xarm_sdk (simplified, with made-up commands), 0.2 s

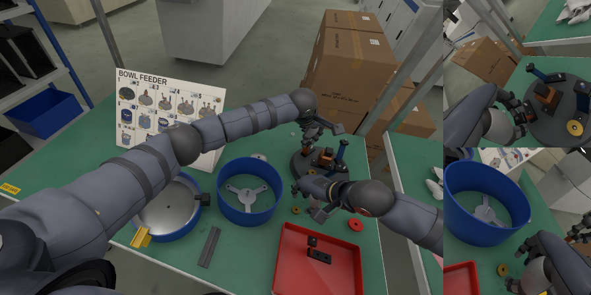R 474 -97 880, 1 0 -100, 71 70 0, 23, tips 15 21 124, 15 74 126, 6 44 74, -10 40 66, -21 40 59. L 668 -82 944, 1 0 -100, -84 53 -1, 18, tips 15 -30 125, 24 -62 126, 6 -63 125, -10 -40 66, -22 -39 59. Base. Head 20 48. Camera 124 27 1439, 63 23 -74, 34 -94 0
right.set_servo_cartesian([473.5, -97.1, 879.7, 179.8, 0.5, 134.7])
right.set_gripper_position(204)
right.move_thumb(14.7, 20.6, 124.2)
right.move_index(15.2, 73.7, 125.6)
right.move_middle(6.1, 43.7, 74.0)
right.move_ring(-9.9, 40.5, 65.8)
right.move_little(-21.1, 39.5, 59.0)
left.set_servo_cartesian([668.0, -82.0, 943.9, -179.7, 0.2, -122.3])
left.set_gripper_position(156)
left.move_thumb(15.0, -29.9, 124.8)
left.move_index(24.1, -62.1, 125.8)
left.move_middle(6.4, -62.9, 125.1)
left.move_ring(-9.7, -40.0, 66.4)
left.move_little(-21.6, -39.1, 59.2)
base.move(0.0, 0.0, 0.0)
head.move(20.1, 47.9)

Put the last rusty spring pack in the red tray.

right.set_servo_cartesian([473.6, -97.0, 879.7, 179.8, 0.5, 134.7])
right.set_gripper_position(203)
right.move_thumb(14.8, 20.7, 124.2)
right.move_index(15.1, 73.4, 125.5)
right.move_middle(6.0, 43.1, 73.7)
right.move_ring(-10.0, 40.5, 65.5)
right.move_little(-21.7, 39.6, 58.5)
left.set_servo_cartesian([667.9, -82.1, 943.7, -179.7, 0.2, -122.3])
left.set_gripper_position(23)
left.move_thumb(15.0, -31.9, 123.8)
left.move_index(24.1, -60.1, 124.8)
left.move_middle(5.4, -62.9, 125.1)
left.move_ring(-9.7, -40.1, 66.6)
left.move_little(-21.1, -39.8, 59.6)
